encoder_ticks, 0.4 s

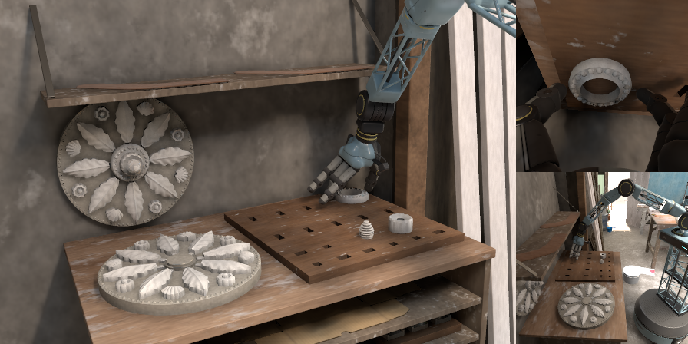R joints 37 61 3 77 8 21 -110, 804 -500 49, 34 -14 -93, 38 93 0, 110, tips 0 -67 176, 30 124 157, 0 66 178, -30 123 159. Torso joints 628. Base. Camera 36 867 541, 61 -75 -27, -78 -62 -5
2468,2743,2077,2924,2135,2292,792,110,0,-67,176,30,124,157,0,66,178,-30,123,159,628,0,0,2048

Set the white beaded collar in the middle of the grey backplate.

2468,2745,2077,2924,2135,2290,792,87,0,-61,176,30,124,158,0,55,178,-30,125,157,628,0,0,2048
